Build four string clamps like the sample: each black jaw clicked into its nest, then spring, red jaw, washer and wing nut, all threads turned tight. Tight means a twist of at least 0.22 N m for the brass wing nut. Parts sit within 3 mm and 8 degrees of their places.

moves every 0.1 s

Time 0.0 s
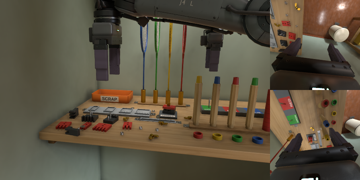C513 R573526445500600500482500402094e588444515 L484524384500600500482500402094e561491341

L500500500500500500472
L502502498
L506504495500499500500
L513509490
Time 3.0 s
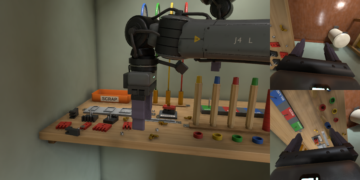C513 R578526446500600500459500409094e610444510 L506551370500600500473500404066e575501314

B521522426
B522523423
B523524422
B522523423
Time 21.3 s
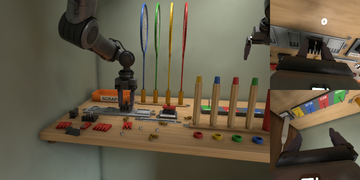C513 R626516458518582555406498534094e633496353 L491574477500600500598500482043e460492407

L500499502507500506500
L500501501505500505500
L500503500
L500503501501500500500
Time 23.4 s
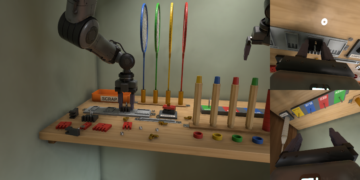C513 R626517458518582555406498534094e633497353 L492576477500600500598500482043e459492408

hold
hold
hold
L500500500500500500500
hold
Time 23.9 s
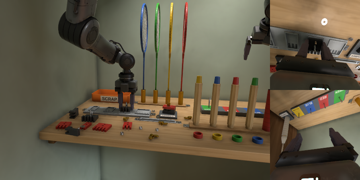C513 R626516458518582555406498534094e633497353 L492576477500600500598500482043e460492407

hold
hold
L500500500500500500510
hold
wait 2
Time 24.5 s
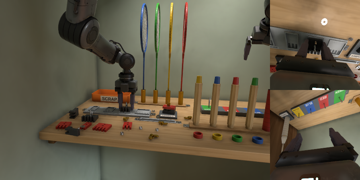C513 R626516458518582555406498534094e633496353 L492576477500600500598500482051e460492407

hold
L500494499
L500487499
L499480500500497500500
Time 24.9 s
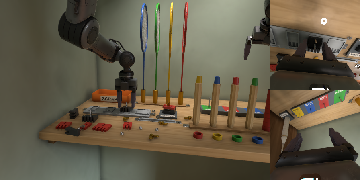C513 R626516458518582555406498534094e633496353 L492573476500600500598500482053e460492407

L498475500500494501517
L498479499500490500500
L498485499500486500500e520508494
L497489498500484500500e539514485
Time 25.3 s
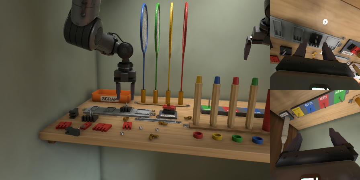C513 R626516458518582555406498534094e633497353 L490564476500600501600500497055e465494405

L496494496500476500500e545515477
Re502499500 L493499493499465500500e535512471
L490501492499458500500e520508472
L489501493500455501500e508505477
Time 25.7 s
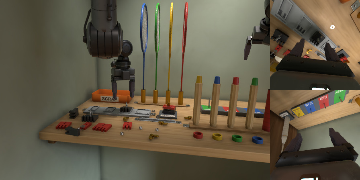C513 R626516458518582555406498534094e633497353 L488563474501600500590499544070e481500394

L489501494500455501500
L490501494500456500500
L491501494500456500500
L491501494500455501500
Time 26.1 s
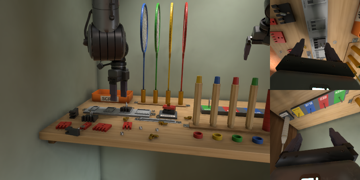C513 R626516458518582555406498534094e632497353 L483563471501600500540500592070e482501387

L490501494500455501500
L490501494501456500500
L490501494501456500500
L490501494500456500500
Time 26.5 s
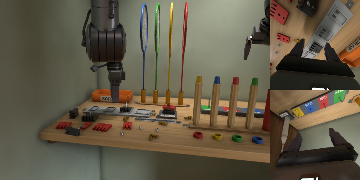C513 R626516458518582554406498534094e632497353 L479563468500600500472500596070e483502381

L490501494500456500500
L491501494500456500500
L490501494500457500500
L488501493500459500500
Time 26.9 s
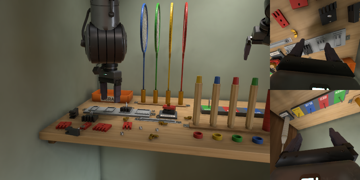C513 R626516458518582554406498534094e632497353 L474564466500600500417500557070e483502376

L483502490500465501500
L476503485500474501500
L471503482500484500500
L469503480500493500500
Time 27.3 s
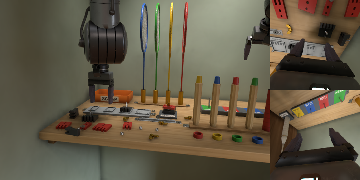C513 R626516458518582555406498534094e632497353 L464565460500600500402500518070e484502372

L473503484500498500500
L481502489
L490501494
hold
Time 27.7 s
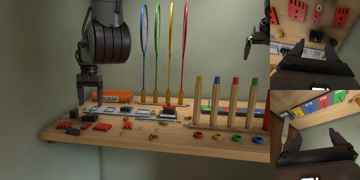C513 R626516458518582555406498534094e632497353 L455566454500600500401500516070e485502369

L499500499
L500500500
hold
L500503500
L500508500500499500500
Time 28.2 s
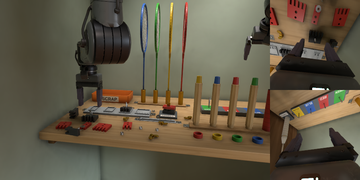C513 R626516458518582555406498534094e632497353 L455566454500600500401500516070e485502369

L500514500
L499520500
L499521500
L499518500500499500500
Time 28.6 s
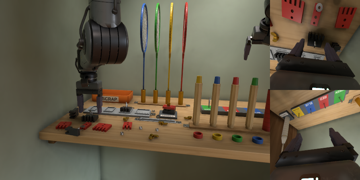C513 R626516458518582555406498534094e632497353 L455574454500600500401500515070e484502370

L500514501
L500510501
L500505500
hold
